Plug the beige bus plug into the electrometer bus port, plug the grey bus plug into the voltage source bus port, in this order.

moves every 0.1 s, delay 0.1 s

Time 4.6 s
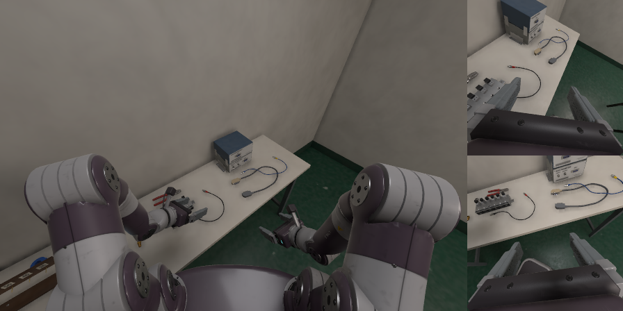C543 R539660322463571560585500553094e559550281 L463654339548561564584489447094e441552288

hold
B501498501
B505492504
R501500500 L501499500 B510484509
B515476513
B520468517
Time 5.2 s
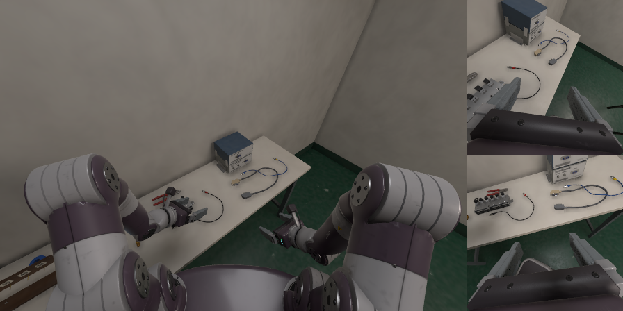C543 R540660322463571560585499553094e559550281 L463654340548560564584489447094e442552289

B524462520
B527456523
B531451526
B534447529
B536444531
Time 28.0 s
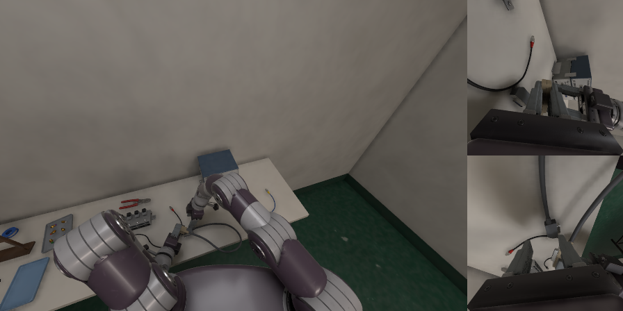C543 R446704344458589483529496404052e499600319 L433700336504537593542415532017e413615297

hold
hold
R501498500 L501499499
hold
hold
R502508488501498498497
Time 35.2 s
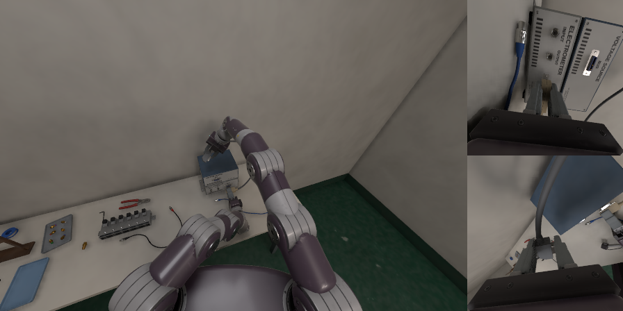C543 R470641402449584516580554473036e523583327 L494707395468500595499400500017e494646313

L499499502
hold
hold
hold
hold
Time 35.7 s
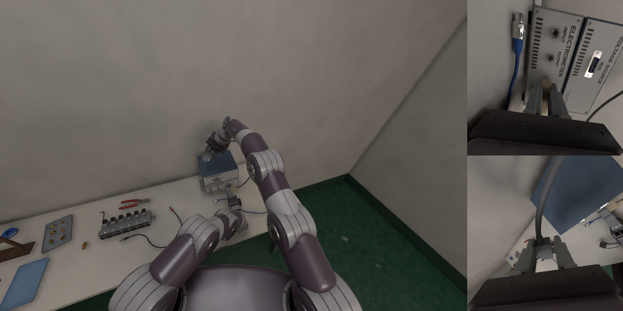C543 R470641402449584516580554473036e523583327 L493707396468500595499400500017e493646314

hold
L501499498
hold
hold
hold
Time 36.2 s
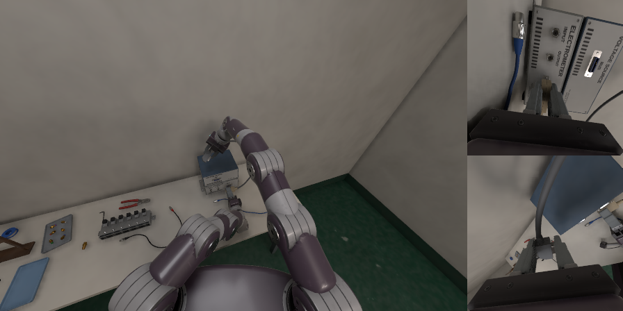C543 R470641402449584516580554473036e523583327 L493707396468500595499400500017e493646314

L500499501
L499498502
L499499504
L498499506
L498499509
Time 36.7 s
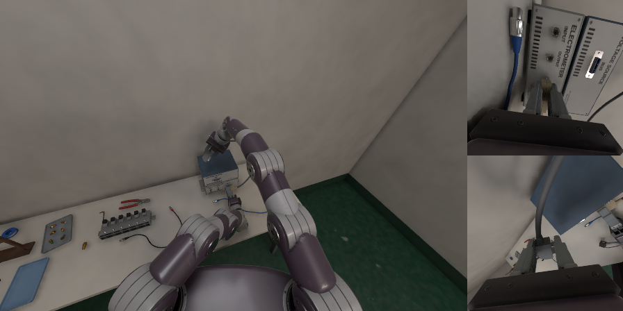C543 R470641402449584516580554473036e523583328 L493707397468500595499400500017e493647314

L496499512
L495499515
L496499516500500500500
L499499506
L502499496
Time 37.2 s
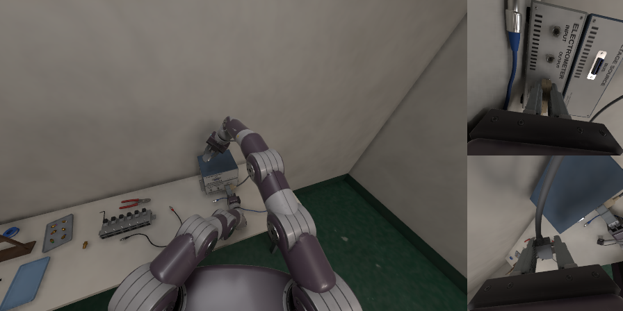C543 R470640403449584517580554473036e523584330 L492707401469500595499400499017e491649317

L502498494
hold
L502498495500501501500
hold
hold
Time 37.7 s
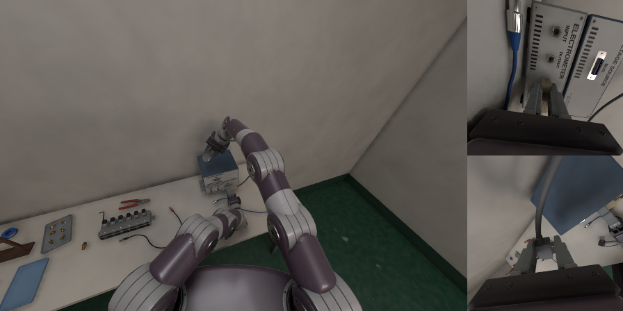C543 R470641401449584516580554473036e523583327 L492707398468500595499400500017e492647314

L502498495500501501521
hold
hold
L505500497
L513500494
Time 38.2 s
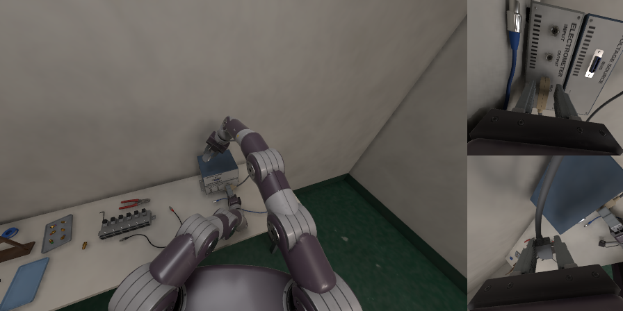C543 R470640402449584516580554473036e523583328 L493707398469500595500400500038e492647315

R503500496502496500500 L520499491
R508500492505490501500 L522497490
R511500490506487502500 L519491486
R512501489507486503500 L515484481
R512502489507486503500 L509480482501501495500
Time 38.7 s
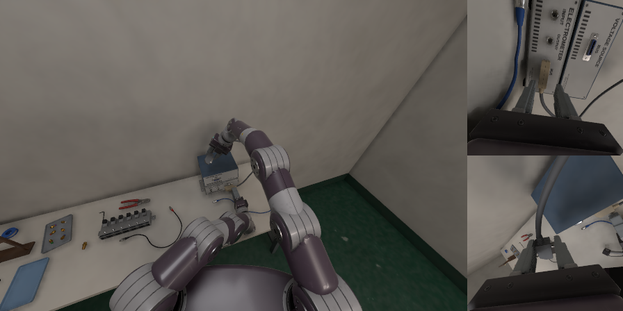C543 R474641399444582514581557488036e526579326 L503705392469500595500400500038e498646311

R511502489507486503500 L503479486502502488500
R511502490507486503500 L500478489502503484500
R511502490508486503500 L499478489502503483500
R511502490508487503500 L499479489501502482500
R511501490508487504500 L499479489501502482500
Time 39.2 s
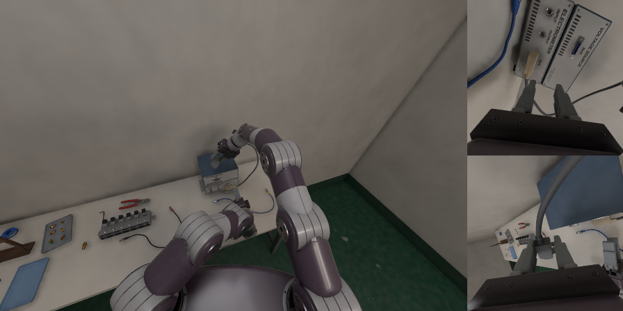C543 R480643394436576510577562517036e532574325 L505694384475505597476403499038e502630309

R512501489508487504500 L499480489501502482500
R511502489508487504500 L500480489501502482500
R511502490509487504500 L500479489501502482500
R511501490509487504500 L500479489500502483500
R511501490509488504500 L499479489500501482500
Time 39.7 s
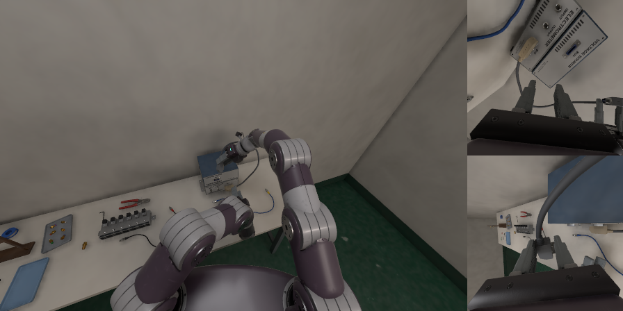C543 R486645389428570506565563543036e537572325 L505684379483511598445416500038e501614307

R511501490510488504500 L499480489500501482500
R511502489510488505500 L500480490500501482500
R511502489510488505500 L500479489499501482500
R511502490510488505500 L500479489498501482500e490474489
R511501490510488505500 L500479489499500482500e488475488
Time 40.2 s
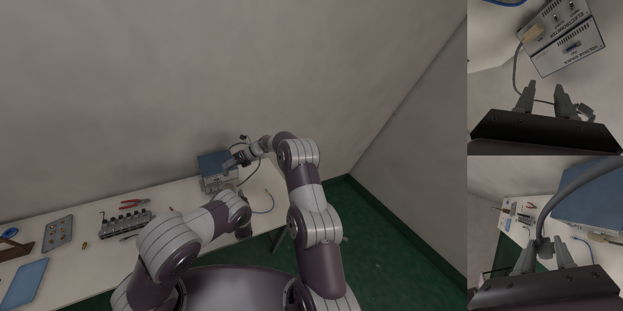C543 R492646384422562501547558566036e542572326 L506673373491518598421439504038e498599302

R511501490510489505500 L499480489498500482500
R511502489511490505500 L500480489498500482500
R512502489511490505500 L500479489498500482500
R511501490511489505500 L500479489498500482500
R512501490511489506500 L499480488497499482500
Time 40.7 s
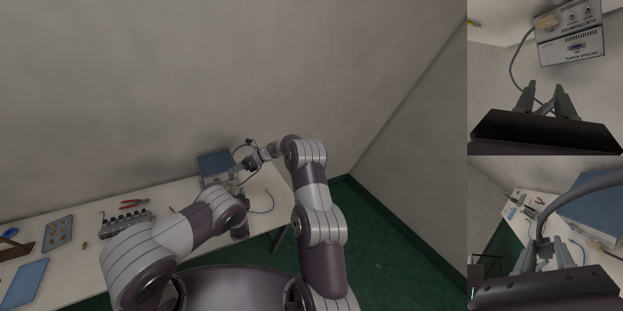C543 R499647380416555497528547584036e547573327 L506663368499524597405469506038e492586296

R511502490511490506500 L500480488496499482500
R511502490511491506500 L500480489497499483500
R511501490511491506500 L500480489497499483500
R508500492508493504500 L499485492497499487500
R503500496504497502500 L499492496
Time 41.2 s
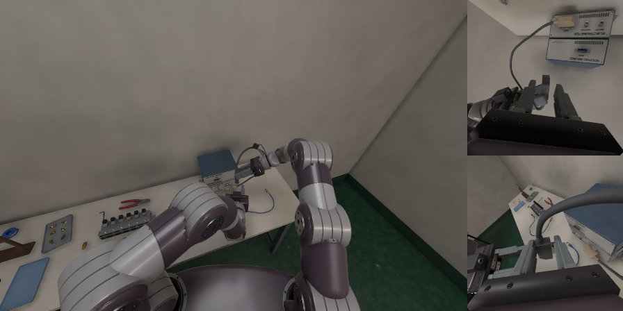C543 R505649375412546492508531595036e553576328 L506653362506529595400501506038e484573288

hold
hold
hold
hold
L499499498500500499500
R499498498 L499498499
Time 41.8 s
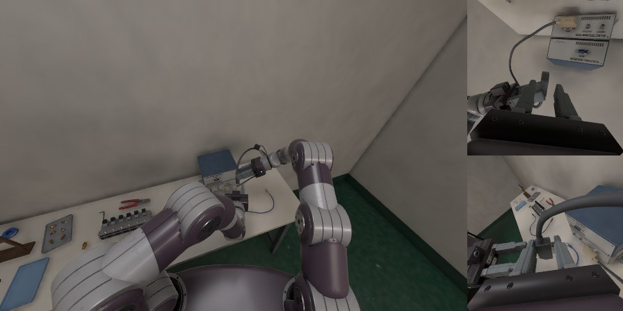C543 R506649375411545492507530595036e554577328 L506652361507530595400503506038e483571287

hold
L499499499
R499499499501499500500
hold
L500500501
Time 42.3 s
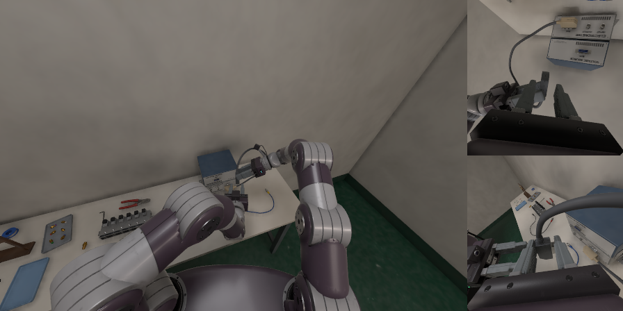C543 R506649374411545492506530595036e554576328 L506652362507530595400504506038e483571287

L501502511499498498500
L502504520499497497500
L501506522499498498500
L501505519
L500504514
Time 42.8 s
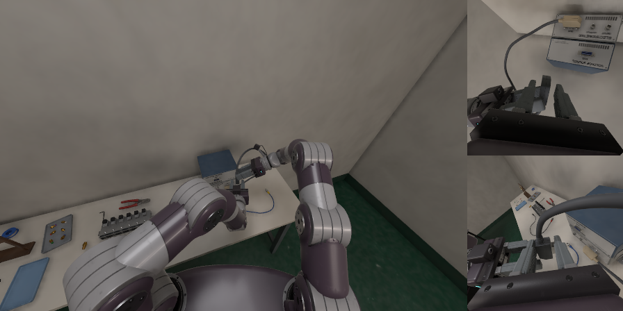C543 R505649374411545492506530595036e554577328 L507654370505531595400507503038e484574292

L500502508
L500500503
hold
L499499499
hold
L499499499500500500462
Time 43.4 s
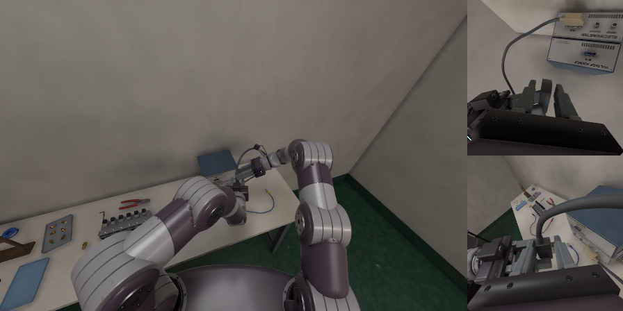C543 R506649374411545492506530595036e554577328 L507655374505531595400507503038e484576295

hold
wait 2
L500499498
hold
hold
R499499499500500499518
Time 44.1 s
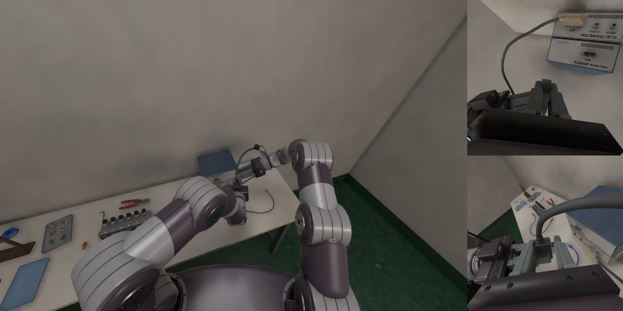C543 R506649374411545492506530595036e554576328 L507655374504531595400507502017e484576295

hold
R499498499501500500500
hold
R501499499
R506496499
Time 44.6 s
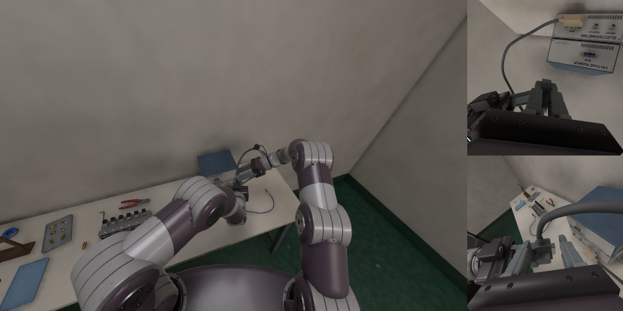C543 R506649374411545492507529595054e554576328 L507656374505532595400506503017e484576295

R514492500
R525486501
R534484501 L498499499502499498500
R539488500 L494503500503496492500
R542492500 L489508502503492487500
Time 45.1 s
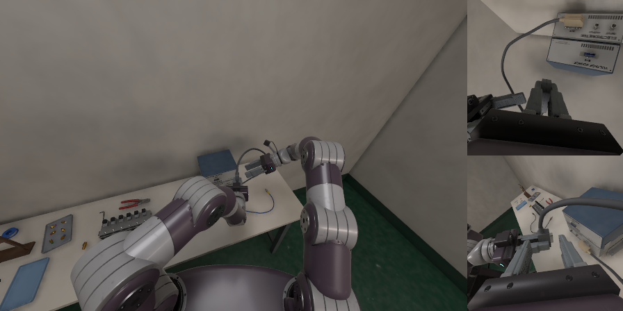C543 R518643375411545493507529595054e559574327 L507656374505531595400509502017e484576295

R542495499 L487511502504491485500
R543496499 L486510502504491484500
R542497498 L486510502505491484500
R542497498 L486510502505491484500
R543497498 L486510501505491484500
